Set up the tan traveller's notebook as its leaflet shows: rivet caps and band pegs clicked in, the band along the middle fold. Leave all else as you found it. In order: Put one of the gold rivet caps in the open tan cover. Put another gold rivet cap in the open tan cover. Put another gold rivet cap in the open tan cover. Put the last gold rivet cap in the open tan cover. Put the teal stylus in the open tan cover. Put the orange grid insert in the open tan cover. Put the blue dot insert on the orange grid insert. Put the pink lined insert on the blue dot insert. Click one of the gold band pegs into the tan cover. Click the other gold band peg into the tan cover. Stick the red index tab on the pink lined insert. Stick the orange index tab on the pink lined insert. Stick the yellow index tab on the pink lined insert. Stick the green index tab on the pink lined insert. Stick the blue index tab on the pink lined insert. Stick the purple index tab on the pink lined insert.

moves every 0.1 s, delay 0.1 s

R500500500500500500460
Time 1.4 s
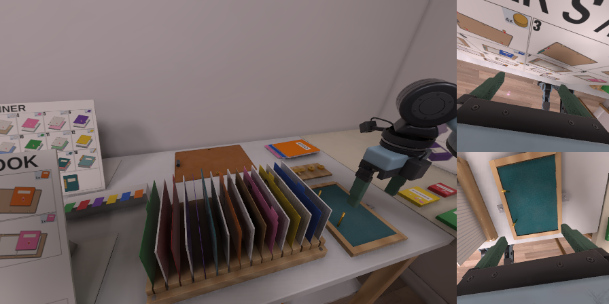C529 R584570325501600500595499530110e637538275 L396552272500600500595500530110e377500198

R496500511500500500460
R490500529500500500460
R490500529500500500460
R496500514500500500460
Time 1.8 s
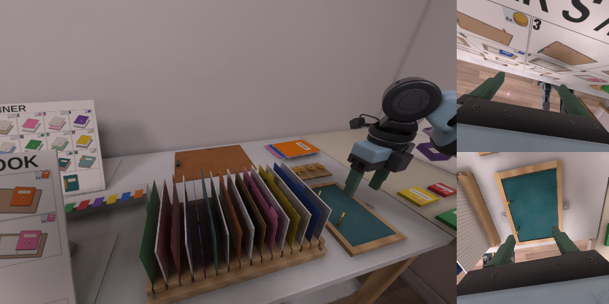C529 R581570332501600500595500530067e634536279 L396552272500600500595500530110e377500198

R500500502501500500464
hold
R500500500500500500500
hold
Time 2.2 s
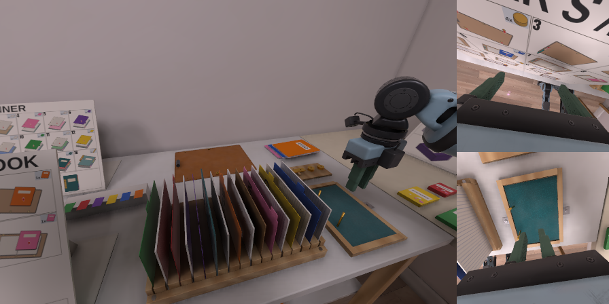C529 R581570334500600501595499530024e633535281 L396552272500600500595500530110e377500198

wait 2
L500499500
R500496500e500500501 L500496500e502495499
R500490500e499498502 L500490500e503487498
R500484500e499494502 L500484499e504480498
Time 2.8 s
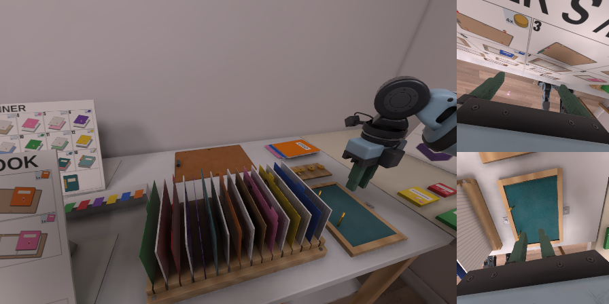C529 R581570334501600500595499530024e633536282 L396552272501600500595499530110e377499198

R500479500e498490502 L500479499e505476498
R500475500501500500500e497489503 L500475500e505475498
R500475500e497488503 L500475500501500500500e505476498
R500479500e498486502 L500479500e504478498
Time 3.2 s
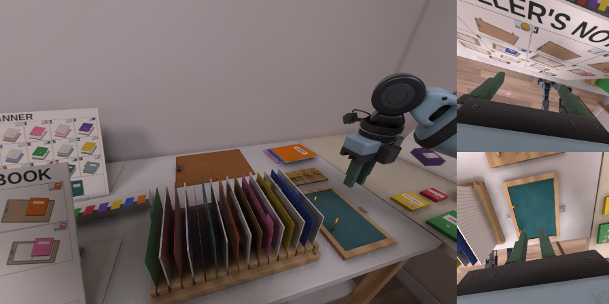C529 R580568336500600501595499530024e631540286 L396550274501600501595499530110e379496199

R500481500e498486501 L500481500e503479499
R500481500e498486501 L500481500e503479500
R500479500e498485501 L500480500e503479500
R500479500e498485502 L500479500e503479500
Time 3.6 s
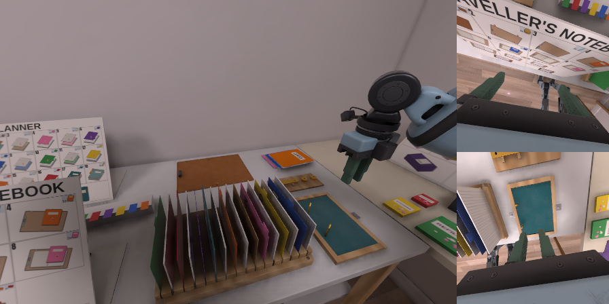C529 R579568338501600501595499530024e629543288 L395550276500600501595499530110e379497201

R499481500e498486501 L500481500e503479500
R500481500e498485501 L500481500e503479500
R500481500e498485501 L500481500e503479500
R500480500e498486501 L500480500e503479499
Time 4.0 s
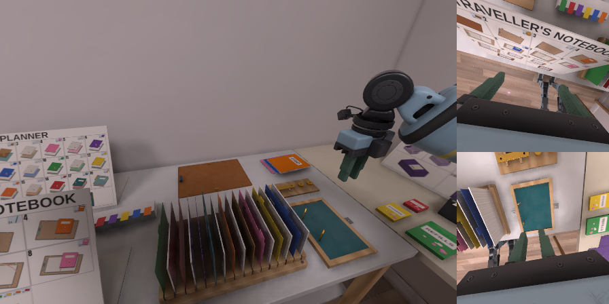C529 R578568341501600501595499530024e627545291 L394550279501600501595499530110e380496203

R500481500e498486500 L500481500e502479499
R500481500e498485500 L500480500e502478500
R500481501e498483500 L500480500e503477500
R500484501e499482498 L500484500e503477501
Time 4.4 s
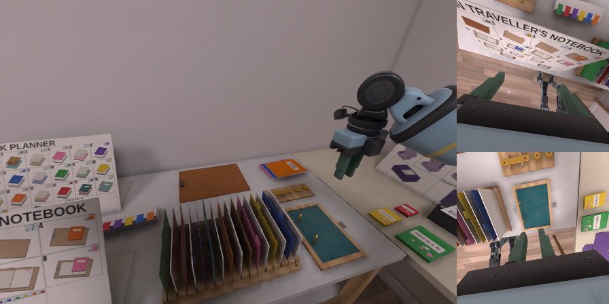C529 R577569344500600501595499530024e625548294 L393551282501600501595499530110e380496206

R500490500e500484497 L499491501e502481502
R499497500499500500500e500492498 L499497501499500500500e501490503
R499502500 L500501500
hold
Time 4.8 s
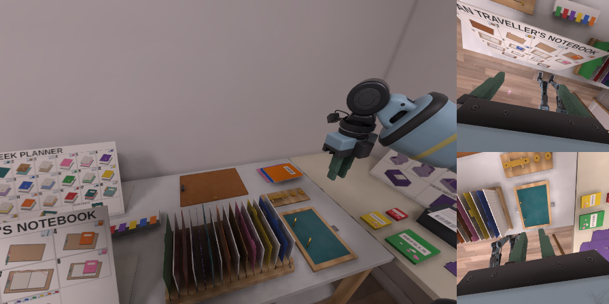C529 R576573347501600500595499530024e624551297 L392555285501600500595499530110e380497210

L500498500
hold
hold
B501501500
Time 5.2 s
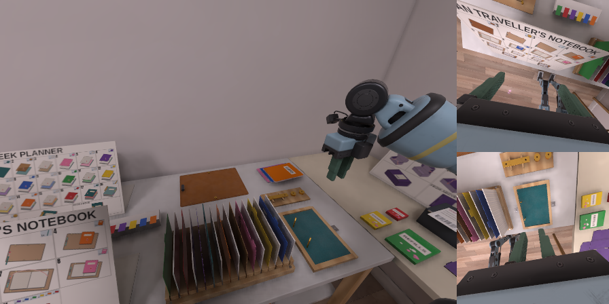C529 R576573347501600500595500530024e624550297 L392555285501600500595499530110e380497210

B502503501
B505507502
B507510503
B509513504
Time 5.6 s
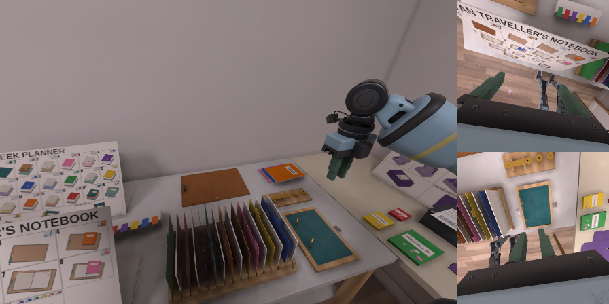C529 R576573347500600500595500530024e624550297 L392555285501600500595499530110e380497210

B511516504
R500499500 B513519505
B515522506
B517524507
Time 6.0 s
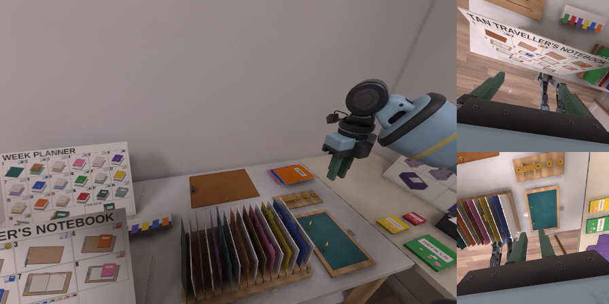C529 R576573347500600500595500530024e625550296 L392555285501600500595499530110e381497210

B518526507
B520529508
B521531509
B523533509
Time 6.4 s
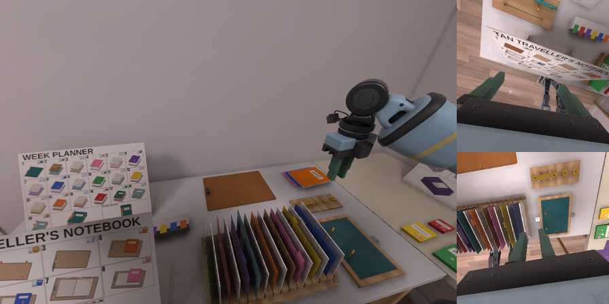C529 R576573347500600500595500530024e626550296 L392555285501600500595499530110e382497210

B524534509
B524536510
B525537510
B526538510
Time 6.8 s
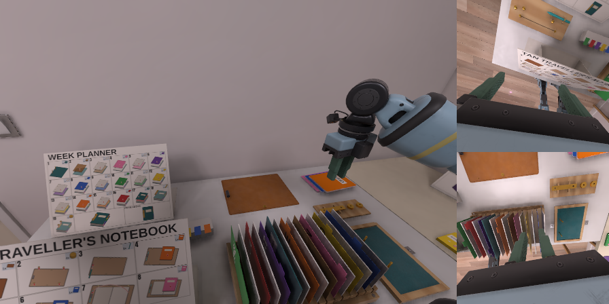C529 R576573347500600500595500530024e624550297 L392555285501600500595499530110e380497210

B526538511
B526538511
B527538511
B527539510
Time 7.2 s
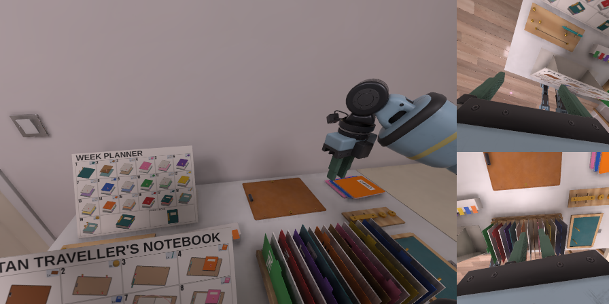C529 R576573347500600500595500530024e624550297 L392555285501600500595499530110e380497210

B526538510
B525537510
B525536510
B525536510
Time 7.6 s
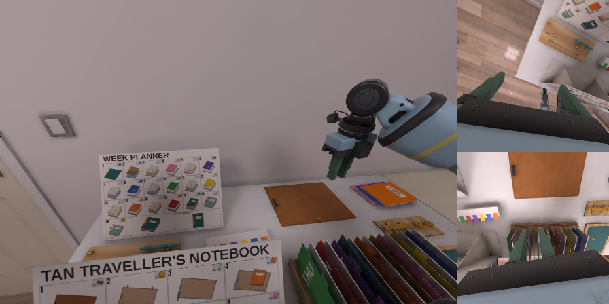C529 R576573347501600500595499530024e624550297 L392555285501600500595499530110e380497210

B523534510
B522532509
B520529508
B519527507
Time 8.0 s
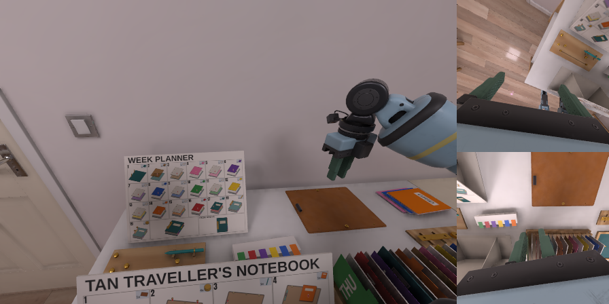C529 R576572347501600500595499530024e626550296 L392555285501600500595499530110e382497210

B518525507
B516523507
B514521506
B512518505
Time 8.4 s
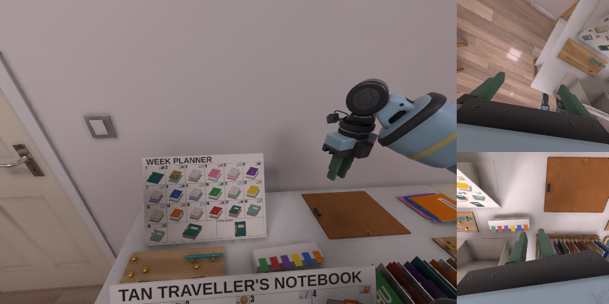C529 R576573347501600500595499530024e626550296 L392555285501600500595499530110e382497209

B510515504
B508511503
B506508502
B504505501
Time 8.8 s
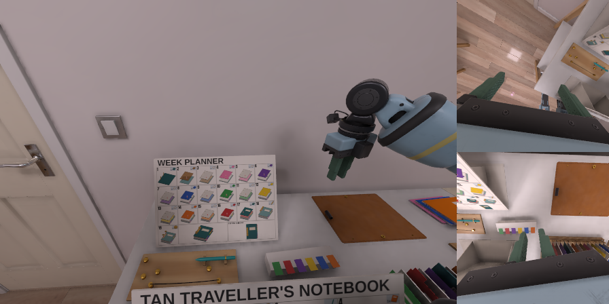C529 R576572347501600500595499530024e624550296 L392555285501600500595499530110e380497210

hold
hold
hold
hold
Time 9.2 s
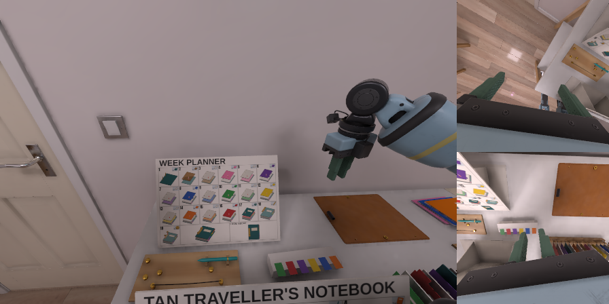C529 R576573347501600500595499530024e624550297 L392555285501600500595499530110e380497210

Re502492498
Re504487496
Re504486495
Re503488496
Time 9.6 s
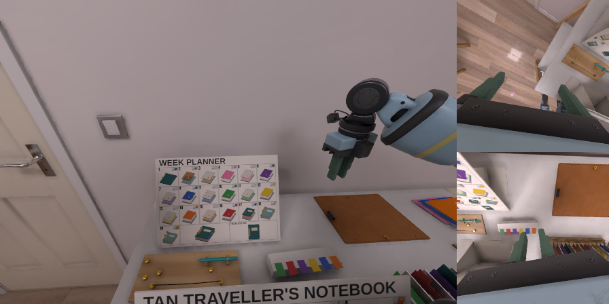C529 R576572347501600500595499530024e625547296 L392554285501600500595499530110e380497210

Re503488496
Re502489497
Re502489497
Re502489496 Le501499500
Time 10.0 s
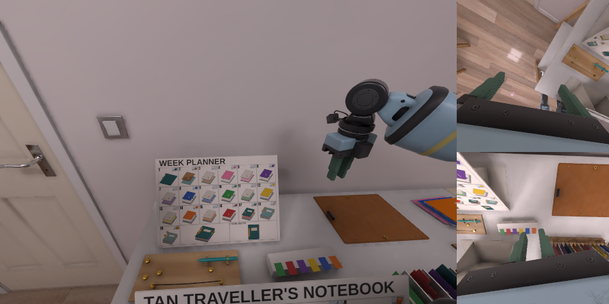C529 R576573347500600500595499530024e626542294 L392555285501600500595499530110e380497210

Re501488496 Le501500500
Re501489496
R500499500e500489497
Re500489497
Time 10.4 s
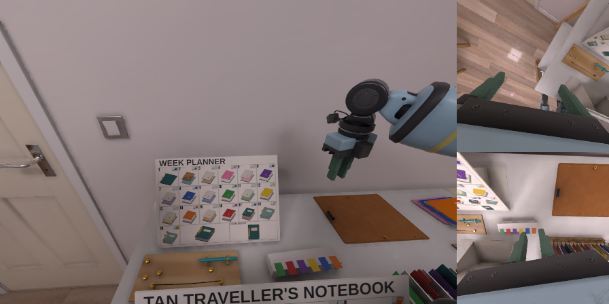C529 R576573347500600500595500530024e626537292 L392555285501600500595499530110e380497210

Re500487496
Re500487496
Re499488497
hold
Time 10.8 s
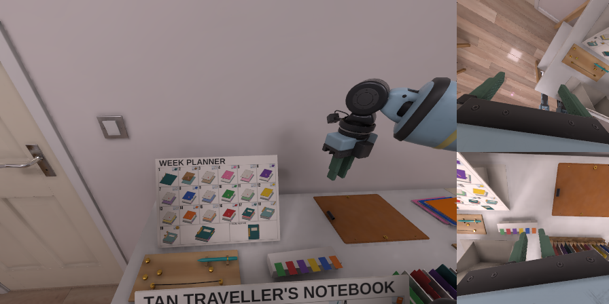C529 R576573347500600500595500530024e626532291 L392555285501600500595499530110e380497210

R501500500
hold
hold
hold
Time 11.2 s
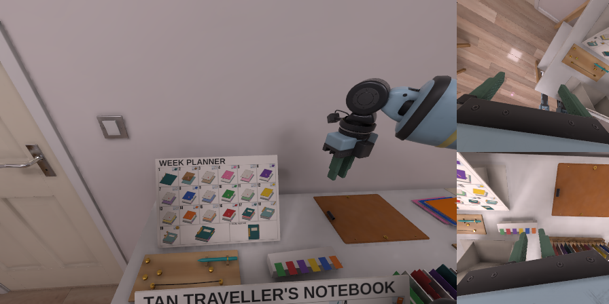C529 R576572347500600500595500531024e626530290 L392555285501600500595499530110e380496210

R479509496501498501500
R458518493502496502500
R451520492503495502500e485493514
R452519493503494503500
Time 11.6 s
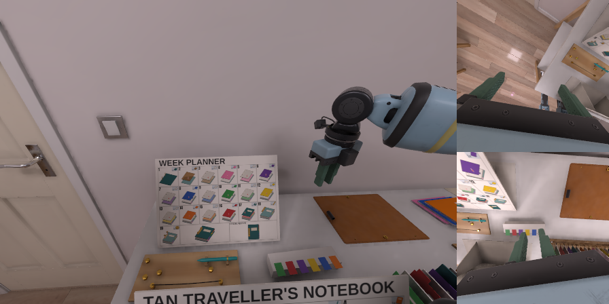C529 R565577345499600502594501534024e624530293 L392555285501600500595499530110e380496210

R452519492502494503500
R452520492502495503500
R451520492503495504500e476495518
R452520492503495504500
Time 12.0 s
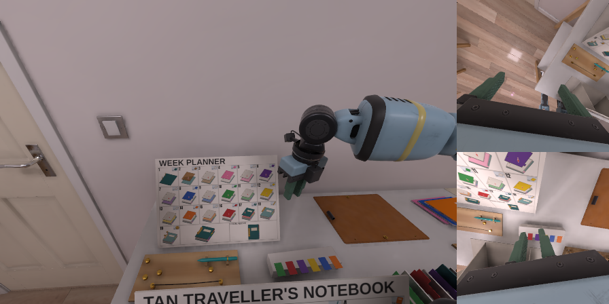C529 R543586342494600506591503542024e615527301 L392555285501600500595499530110e380496210

R452520492503494503500
R452520493503494503500
R452520493503495503500e464501519
R452519493504495503500e463500517
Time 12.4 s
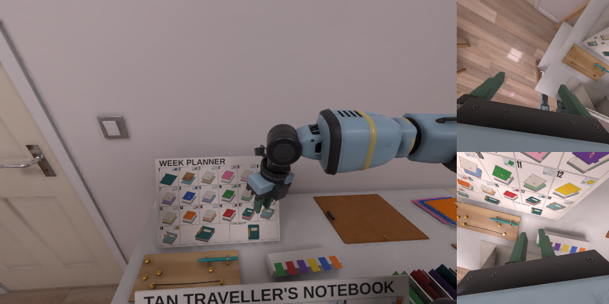C529 R519596338489599510586504551024e598527311 L392555285501600500595499530110e380496210

R452519492504495503500e461503516
R452519492503495503500e461504514
R452520493503494503500
R452519493504494503500
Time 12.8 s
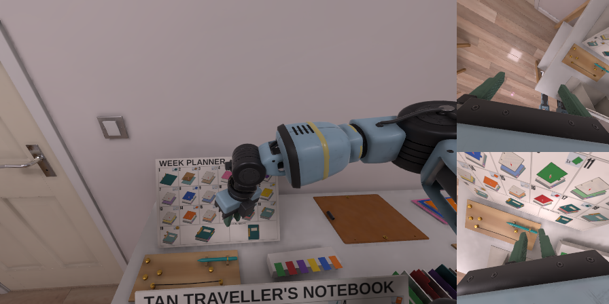C529 R500604335485598513582505557024e584528317 L392555285501600500595499530110e380496210

R453519493504495502500
R452519493504495502500e454509505
R452519493504495503500
R452519493504495503500
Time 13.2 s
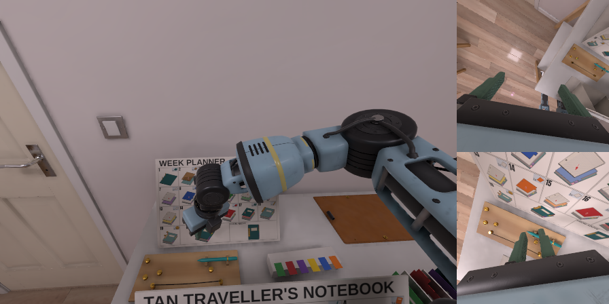C529 R476614332480596518576504565024e559534320 L392555285501600500595499530110e380496210

R453519493504495502500
R453519493504494502500e455514494
R452519493504494502500
R452519493505495502500
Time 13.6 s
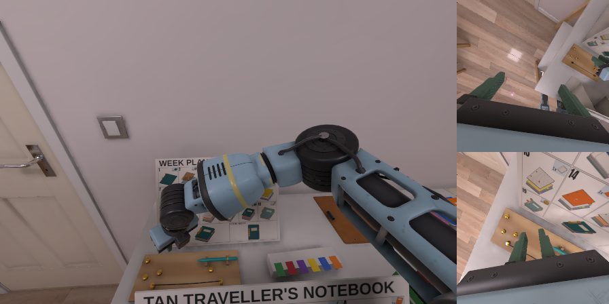C529 R455623328476595521570502571024e539542318 L392555285501600500595499530110e380496210

R452519493505495503500
R456518494504495503500e462519484
R473511496
R492503499
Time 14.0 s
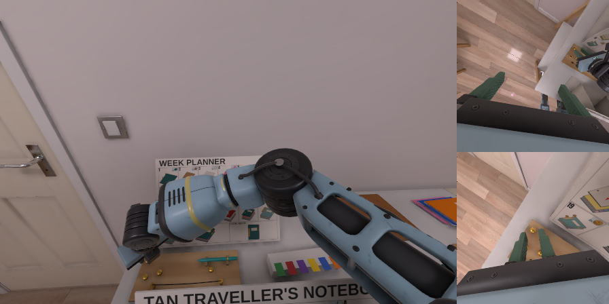C529 R437630325472593524566500575024e524549312 L392555285501600500595499530110e381496210

hold
hold
hold
hold
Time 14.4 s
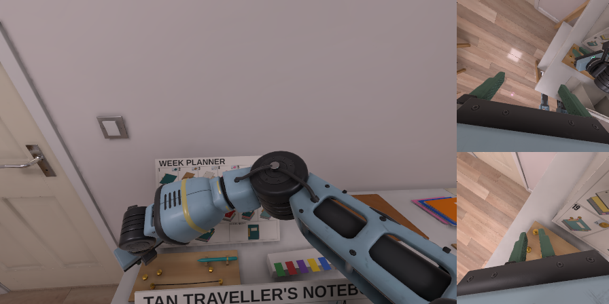C529 R437630325471593524566501575024e524550312 L392555285501600500595499530110e380497210

hold
hold
R499507505
R497514508
R497516506
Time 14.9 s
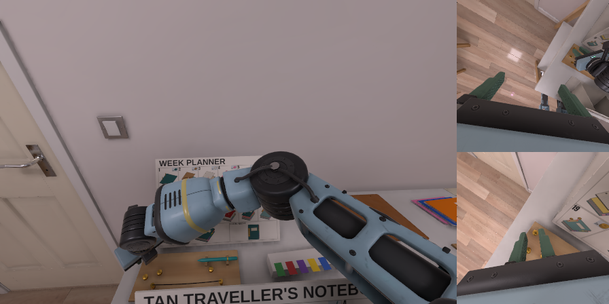C529 R437631326471593525566500575024e524551312 L392555285501600500595499530110e380497210

R499513504
R500512502
R500510501
R500506500
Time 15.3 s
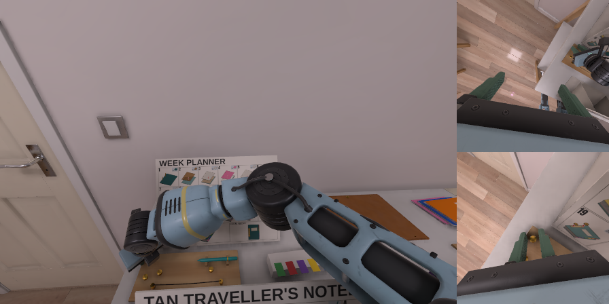C529 R436637328471593524566501575024e523556311 L392555285501600500595499530110e380497210

hold
R500506500500500499500
hold
hold
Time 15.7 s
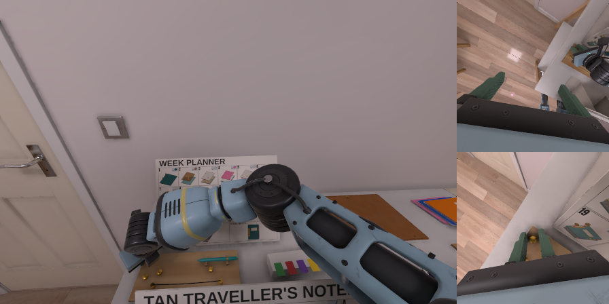C529 R436637328472593525566500575024e522556311 L392555285501600500595499530110e380497210

R501501499
R502498498
R501497498
hold
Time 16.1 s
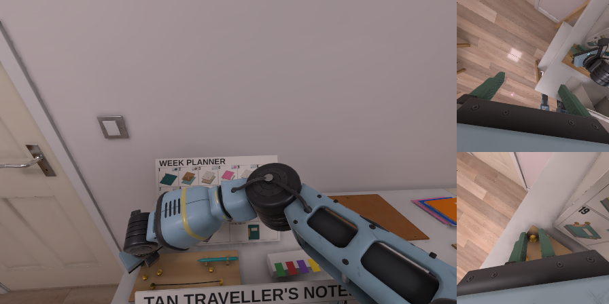C529 R437637327472593525566500575024e523555311 L392555285501600500595499530110e380497210

hold
hold
R500500500500500500476
hold
hold
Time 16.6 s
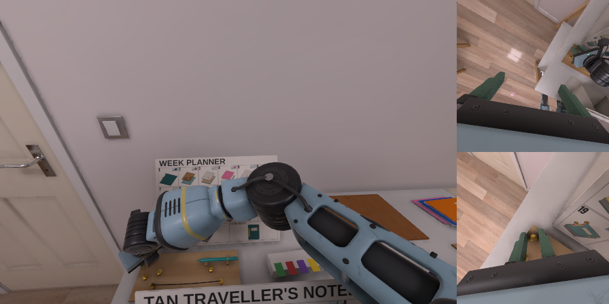C529 R437637327472593525566500575024e523555311 L392555285501600500595499530110e380497210

hold
R502499500
R507489501e507488505
R515479502500501500500e515480509
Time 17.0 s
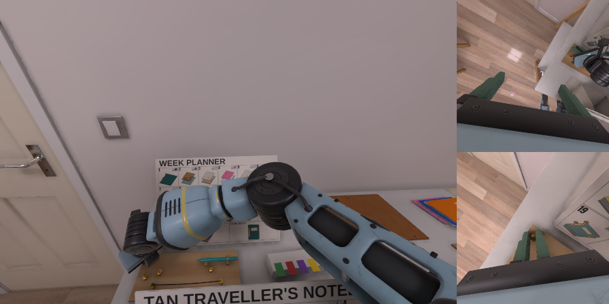C529 R437636327472593525566500575013e524553312 L392555285501600500595499530110e380497210

R532482503499503500500e529479514
R547490504499504500500e539480516
R554494505499504499500
R554494506499505499500
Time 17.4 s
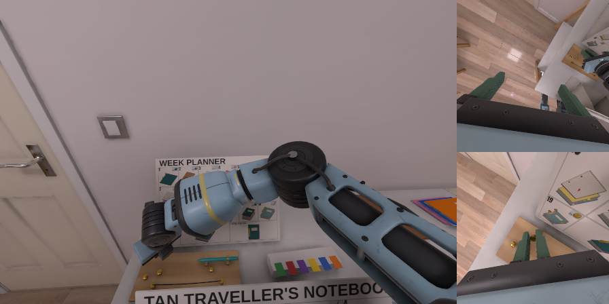C529 R453629329472593526569500572013e540544318 L392555285501600500595499530110e380496210

R555494506500505499500
R554494505500504499500e548488506
R553494505499504500500e546485502
R554494505499505500500e548488499
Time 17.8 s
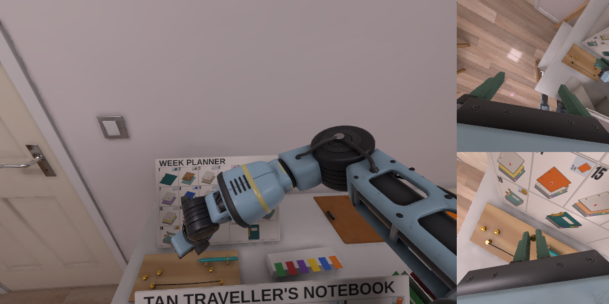C529 R474626331475593528573500568013e556540321 L392555285501600500595499530110e380497210

R554493505500505499500e549491496
R553494506500505499500e549493493
R552494509499505500500e551495489
R553496510499504500500e554504486 Le499503500
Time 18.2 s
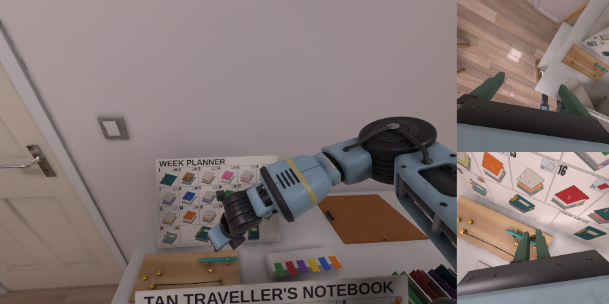C529 R501623334477593529579500562013e584536318 L392555286501600500595499530110e380496210

R551495512500504500500e552510483
R552497513500504499500e552510479
R550492515500504500500e548510475
R552496515500504500500
